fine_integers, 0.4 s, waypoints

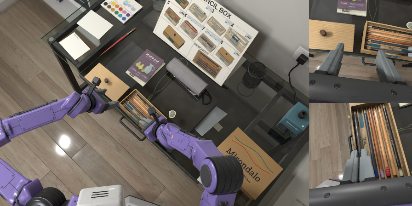R 489 80 816, 32 60 -73, 89 -46 0, 6. L 524 238 879, 57 -30 -76, -46 -89 1, 63. Base. Camera 98 -81 2058, 36 11 -93, 31 -95 1
48910,7958,81615,-22368,-13536,-8808,614,52386,23786,87879,27224,-6634,9940,6331,0,0,0

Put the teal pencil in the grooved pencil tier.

48910,7958,81215,-22348,-13498,-8832,2114,52382,23732,87904,27274,-6546,9953,6331,25,0,5
